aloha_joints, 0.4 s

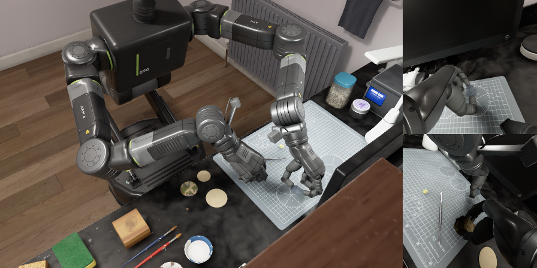R joints 89 20 -60 91 -123 78 -140, 619 10 40, -10 15 -98, 91 42 -2, 29, tips 14 23 124, 24 67 126, 7 67 125, -9 41 58, -21 40 53. L joints 110 25 -95 76 58 -57 84, 745 79 32, 14 -31 -94, -96 -27 -5, 17, tips 17 -21 107, 17 -64 108, 6 -44 68, -10 -41 60, -22 -41 55. Torso joints 99. Camera 972 -411 794, -54 39 -74, 59 81 0
[1.917, 0.442, -1.650, 1.323, 1.011, -0.992, 1.462, 0.18, 0.017, -0.021, 0.107, 0.017, -0.064, 0.108, 0.006, -0.044, 0.068, -0.010, -0.041, 0.060, -0.022, -0.041, 0.055, 1.560, 0.346, -1.047, 1.583, -2.146, 1.368, -2.451, 0.30, 0.014, 0.023, 0.124, 0.024, 0.067, 0.126, 0.007, 0.067, 0.125, -0.009, 0.041, 0.058, -0.021, 0.040, 0.053, 0.099]

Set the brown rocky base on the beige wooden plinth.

[1.921, 0.780, -1.616, 1.657, 1.048, -0.748, 1.270, 0.15, 0.017, -0.023, 0.106, 0.018, -0.060, 0.107, 0.006, -0.044, 0.068, -0.010, -0.041, 0.060, -0.021, -0.041, 0.055, 1.611, 0.287, -1.068, 1.569, -2.286, 1.495, -2.136, 0.15, 0.016, 0.039, 0.121, 0.023, 0.059, 0.124, 0.006, 0.062, 0.123, -0.010, 0.042, 0.056, -0.021, 0.041, 0.052, 0.100]
